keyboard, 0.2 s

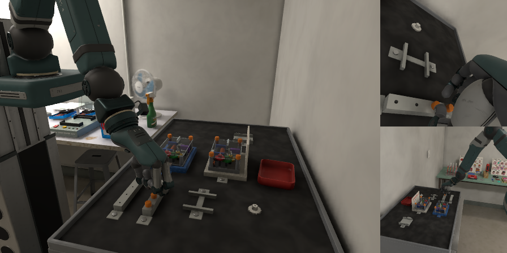R -71 286 408, 4 100 -4, 72 -6 -69, 6, tips 17 32 106, 18 62 108, 7 43 72. Base. Camera 315, 0 33 94, 100 -1 0

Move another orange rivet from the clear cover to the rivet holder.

> d1 r32 w16 k1 q3 x1 middle 0 0 2
